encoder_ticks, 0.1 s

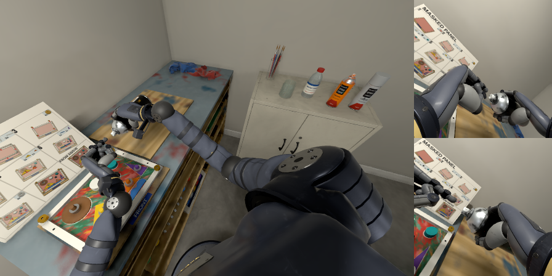R joints 31 13 -19 100 32 -55 -6, 657 -79 1074, 47 27 -84, 72 44 54, 34, tips 15 22 123, 21 74 124, 4 68 124, -12 72 121, -28 102 103. L joints 19 14 -49 101 109 46 -14, 595 5 1096, 75 -65 9, -62 -75 -25, 0, tips 21 -44 81, 17 -48 125, 6 -43 75, -10 -40 66, -22 -39 60. Torso joints 790. Base. Head -40 49. Camera 110 -50 1498, 50 -42 -75, -64 -77 0
2401,2199,1833,3186,2407,1425,1976,34,15,22,123,21,74,124,4,68,124,-12,72,121,-28,102,103,2266,2208,1494,3198,3284,2571,1889,0,21,-44,81,17,-48,125,6,-43,75,-10,-40,66,-22,-39,60,790,0,0,2048,1592,2605

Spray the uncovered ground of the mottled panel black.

2403,2199,1833,3186,2408,1421,1977,19,16,46,118,21,60,122,4,59,120,-12,68,120,-28,102,103,2268,2204,1493,3194,3282,2571,1890,0,22,-44,81,18,-48,125,6,-44,75,-10,-40,66,-22,-39,60,790,0,0,2048,1590,2605
